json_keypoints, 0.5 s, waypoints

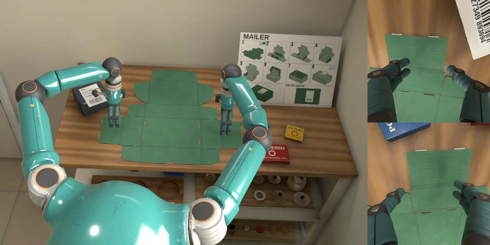R 656 -217 42, -9 -1 -100, -97 -21 9, 100, tips 0 -59 146, 12 58 147, -12 58 147. L 571 204 40, -10 -2 -99, 97 22 -10, 76, tips 0 47 146, 12 -46 147, -12 -46 147. Base. Camera -461 -253 1234, 66 12 -74, 22 -97 4
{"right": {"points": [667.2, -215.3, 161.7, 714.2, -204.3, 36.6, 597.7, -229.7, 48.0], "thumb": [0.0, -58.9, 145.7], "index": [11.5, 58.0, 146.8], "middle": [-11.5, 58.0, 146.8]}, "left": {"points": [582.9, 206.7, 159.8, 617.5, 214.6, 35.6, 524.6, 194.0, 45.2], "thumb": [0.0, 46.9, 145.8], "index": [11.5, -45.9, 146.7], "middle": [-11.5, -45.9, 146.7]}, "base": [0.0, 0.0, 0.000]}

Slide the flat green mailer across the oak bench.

{"right": {"points": [658.5, -222.5, 136.7, 705.4, -210.6, 11.7, 589.2, -237.6, 22.9], "thumb": [0.0, -58.4, 145.3], "index": [11.5, 58.8, 146.3], "middle": [-11.5, 58.8, 146.3]}, "left": {"points": [579.0, 200.7, 134.8, 615.7, 208.9, 10.4, 519.0, 187.6, 20.4], "thumb": [0.0, 48.5, 145.5], "index": [11.5, -47.9, 146.7], "middle": [-11.5, -47.9, 146.7]}, "base": [-0.1, 0.3, 0.000]}
